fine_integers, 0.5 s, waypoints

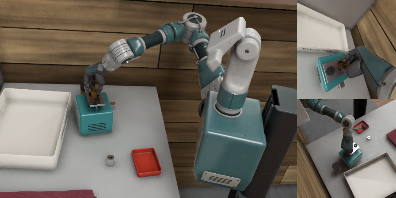R 519 -262 171, -1 1 -100, 95 -32 -1, 15, tips 17 28 124, 24 60 126, 5 56 123, -10 43 56, -22 42 51. Base. Camera 182 781 953, 9 -80 -59, -98 -19 11
51911,-26185,17109,-25347,-18290,51,1535,1667,2775,12443,2424,6019,12567,539,5599,12346,-1010,4304,5592,-2184,4167,5087,0,0,0

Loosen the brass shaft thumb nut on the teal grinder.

52226,-25715,17109,-20776,-23403,-224,24,1945,4729,11834,2264,5103,12241,543,5361,12236,-1022,4271,5594,-2115,4097,5097,-30,34,3
